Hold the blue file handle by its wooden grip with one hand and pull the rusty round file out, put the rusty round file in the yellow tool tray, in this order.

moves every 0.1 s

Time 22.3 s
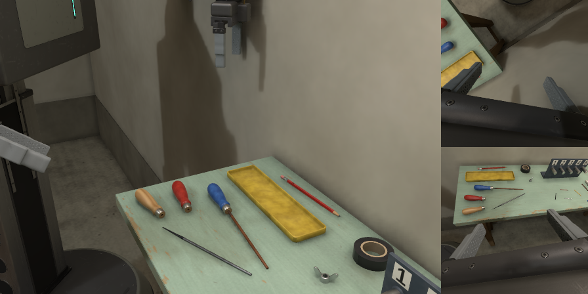C525 R440568385582555515537471412110e330557373 L504565501500600500532500595110e476460551

R500500500500500500460 L500500500500500500460
R505504501500501499460 L499499493500498500460
R512510502501503497460 L499498481500494499460
R522517503502506495460 L499501465500488498460
R531524504502509494460 L501506451499483498460
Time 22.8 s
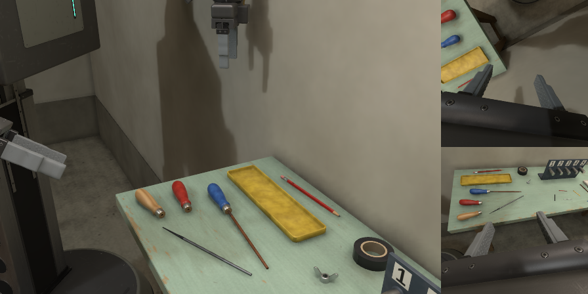C525 R447573386585551511530470409068e331560374 L503565492502600500520500598067e476462545

R537527504501512493460 L502513444497480498472
R540527505501515493461 L505521443495480497500
R540525506500516494500 L506528447493480498500e510540467
R539523506500517495500 L507533451492481498500e514546473
R538522505500517496500 L507536455491481499500e516549479
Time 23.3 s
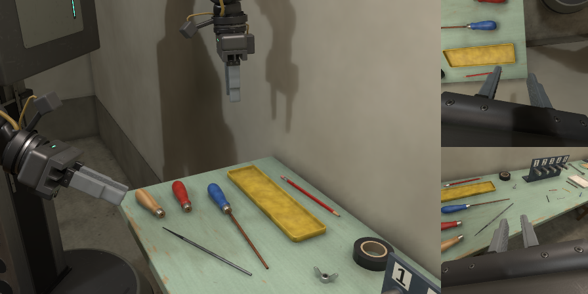C525 R466586388590543489503469405022e345579379 L506577464506599492486509599046e479479527

R538521506501517497500 L507536459490481499500e513546482
R537519505502517499500 L506533464489481499500e511543487
R537518506502517501500 L504531467489481500500e510543490
R537517506503517504500 L503528469489482500500
R537516506505515507500e552521535 L502525472489482500500
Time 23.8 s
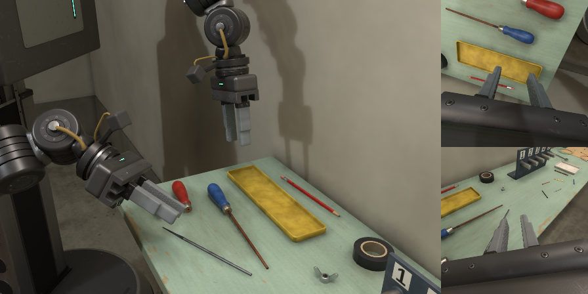C525 R485595390582546466476473407022e370605403 L508593446510597477455525586046e484501519

R533515504506512510500e550502510 L501521474489482500500
R529512502507510512500e553497509 L499518474489482501500
R525509501507508513500e558502530 L497514476489482501500
R522507502508506513500e559505545 L496510478490482501500
R517506504507503511500e549503542 L496507484492486501500
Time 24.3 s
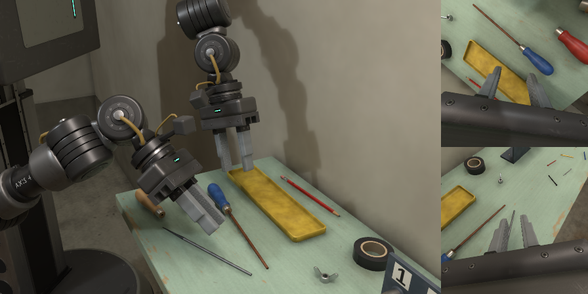C525 R499601391565565462468479408022e397606416 L507601434517592465431537562046e484513516

R510503503505502508500e533499526 L496504489494490501500
R504501500502501505500 L498501494
R501500500 L499500497498498500500
hold
hold
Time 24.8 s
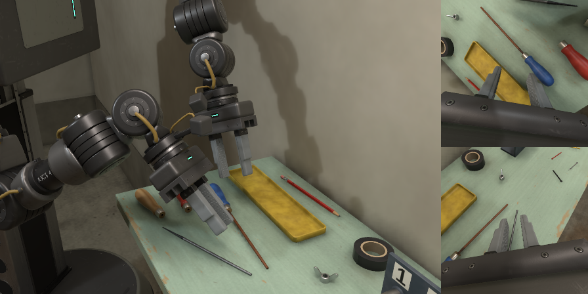C525 R501602392561570463468479408022e406606423 L506602432519590462427539555046e484516516

hold
L499500500
Le502510501
Le505519504
Le506529506
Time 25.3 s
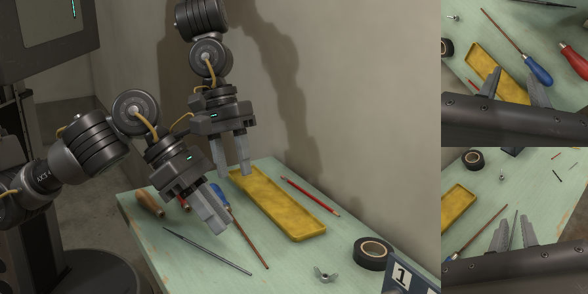C525 R501601392561570463468480408022e406606423 L506602432519590462427539555046e484518516

Le504530505
Le502529503
Le503533504
Le503534504
Le501559506
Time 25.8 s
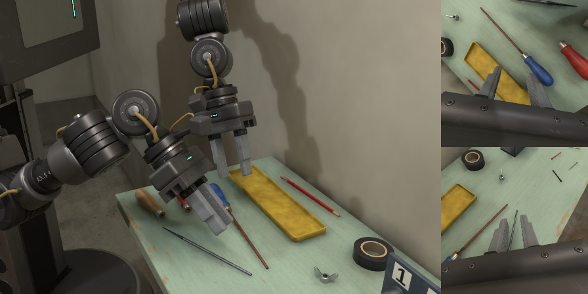C525 R501602392561570463468479408022e406606423 L506602432519590462427539556046e485520517

Le501560506
Le501560506
Le501561506
Le501561506
Le503535505
Le493595505
Le477612499
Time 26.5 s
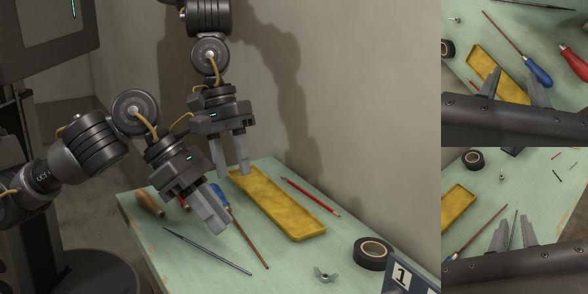C525 R501601392561570463468479408022e406606423 L505601430520589460427541555046e486531518

Le473589495
L505510515505499501500
hold
hold
hold
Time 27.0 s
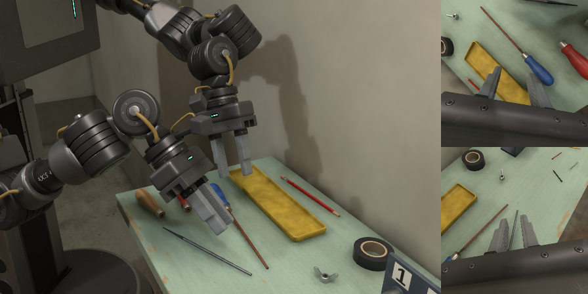C525 R501602392561570463468479408022e406606423 L506602432520590462427539556046e479553517

L499500500
hold
R501500501503502500500 L499500500498497500500
R502501502506505499500 L497500499495494501500
R504501503510509497500 L495500497492489502500e503511510
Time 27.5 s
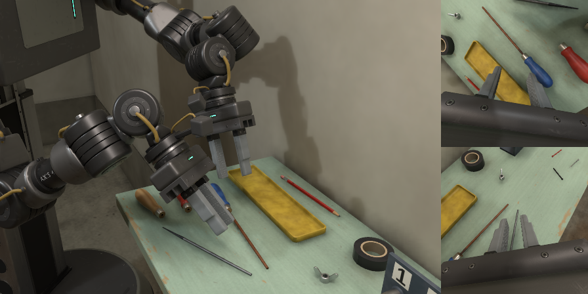C525 R501602392560571464465483408022e408606425 L505602432521589460424540552046e479556518

R505501504512512495500 L495500497490485502500e506510513
R507501505514513494500 L494500497489483503500e506512515
R508502505515514495500 L493501498489484504500e501518514
R509501505515514496500 L494501499488484505500
R509502505514514497500 L495502501488484507500
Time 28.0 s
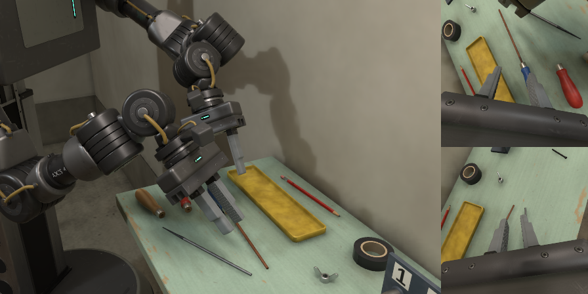C525 R505602394559575469445509417022e412605428 L502602430528583451412542521046e480563524

R510503506514515498500 L496502502489484508500
R511503506513516499500 L495502503489484508500
R511503507511517502500 L495503505489485509500
R509504507508518505500 L495503507489486510500
R508504509503518508500 L495503508489486512500
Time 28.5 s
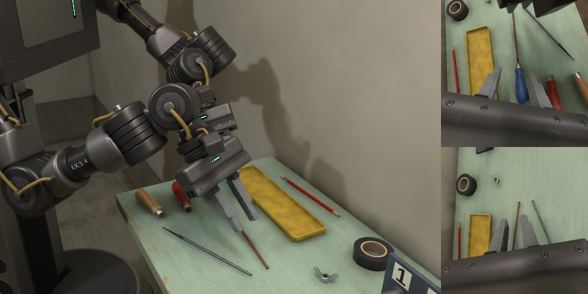C525 R510604397549581469423523440022e418600425 L500603432530577443405528489046e477575531

R505504508499517511500 L495504510489487512500
R503503507496515513500 L494504511489488513500
R501503507494514513500 L494504511490488513500e485525513
R500510504494510510500 L496511508492491510500
R501519499496505506500 L498519501495494507500
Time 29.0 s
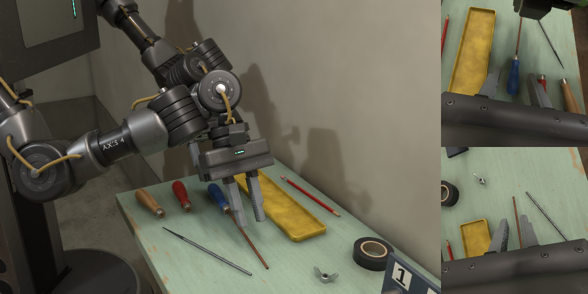C525 R512607401522586453408503461022e428589417 L497606438526572436406504465046e471587538

R501524496499502503500 L500524497
R501523496 L501522495
R500517498 L502516497
R500509500 L501508499
R500503500 L500503500
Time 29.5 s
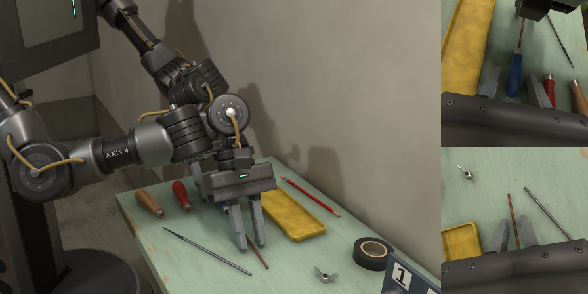C525 R512617399519586452407500463022e427590416 L498615436526572436407500463046e470589541

L499501500
hold
hold
hold
R501500500500500500478 L500500500500500500460
L500500500500500500460
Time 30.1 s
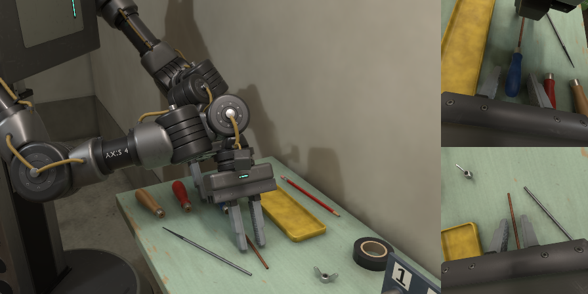C525 R512617399519586452407500463022e427590416 L498616436526572436407500463044e470589542

L500500500500500500460
L500500500500500500471
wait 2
R500500499
R501500496
R502500493
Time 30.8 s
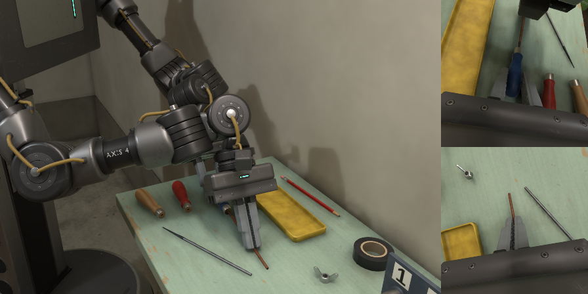C525 R512617399519586453407500463003e427590416 L498616436526572435407500463024e470589542

R504500490 L500500501
R505500487
R505500484
R506499480
R507499476
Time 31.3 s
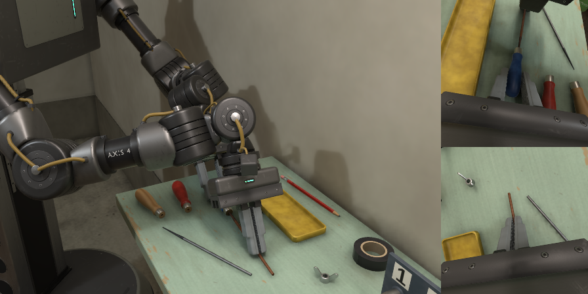C525 R514617394519586453407500463003e429588415 L498616436526572435407500463024e470589542

R508499480
R507499483
R505500488
hold
hold
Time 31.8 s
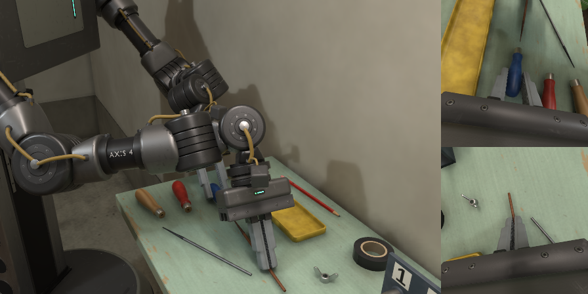C525 R517617386519586452407500463003e431584413 L498616436526572436407500463024e470589542

hold
R500491502 L500500500500500500522
R502482506 L500498500
R506478519499499500500 L499492502
R510482533498499500500 L496484506499500500500
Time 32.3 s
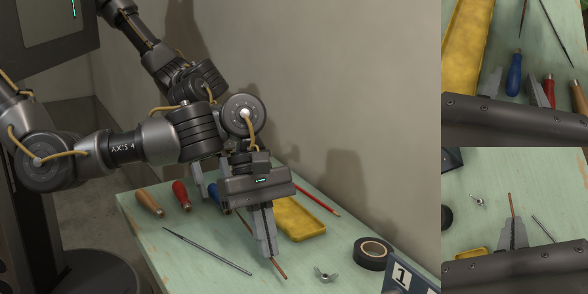C525 R518611389520586452407500463003e432583414 L498615436526572436407500463046e470589541

R514489543497498499500 L487479516498500499500e492510505
R515494547497498498500 L477479526497499498500
R515498549497498499500 L469483533496498498500
R515499547497498499500 L468488533495498498500
R515504545498498499500 L474493527496499498500
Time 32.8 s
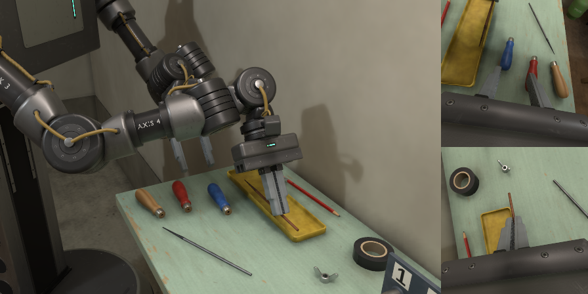C525 R526608412522582448408500460003e440580423 L486605449529567432408501461046e463598548

R513508540498498499500 L483496518e488512508
R508514526499499499500 L492499508499500500500e492506502
R503517511
R500514502
R500507500
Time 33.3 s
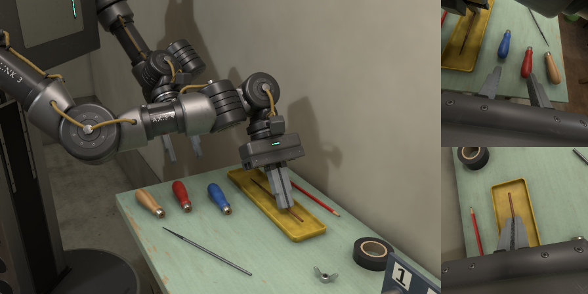C525 R529614424524581447409500458003e443579429 L482604453530565430408500461046e460601550

R500503500
hold
hold
hold
R500500499500500500513
hold
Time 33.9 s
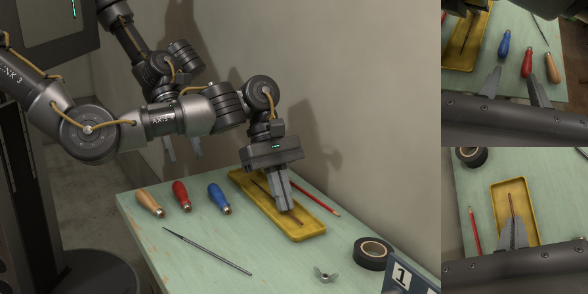C525 R529615424524582447409500458004e443579429 L482604453530565430408500461046e460601550

hold
hold
hold
hold
R499495501
R498488502
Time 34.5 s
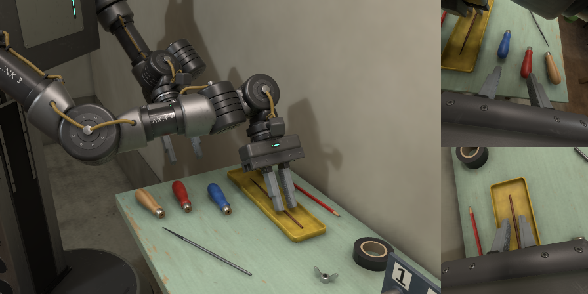C525 R529614424524581447409500458017e443579429 L482604453530565430408500461046e460601550

R496477501
R491466497
R489464494
R490472492
R494484494
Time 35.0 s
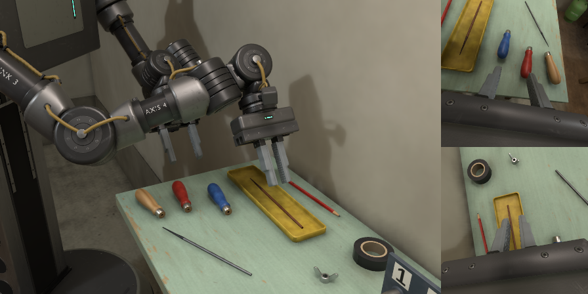C525 R525600422525581448409501458017e442579427 L482604453530565430408500461046e460601550

hold
hold
hold
hold
hold
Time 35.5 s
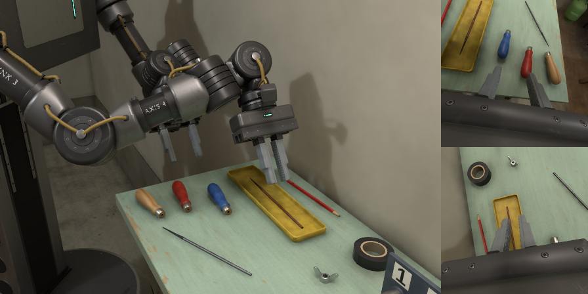C525 R525599422524581447409500458017e442579426 L482604453530565430408500461046e460601550

hold
hold
hold
hold
hold
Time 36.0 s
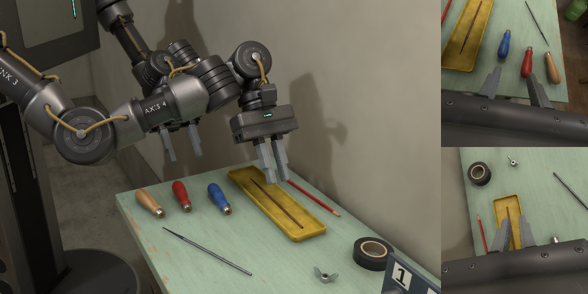C525 R525599422524581447409500458017e442579427 L482604453530565430408500461046e460601550

done
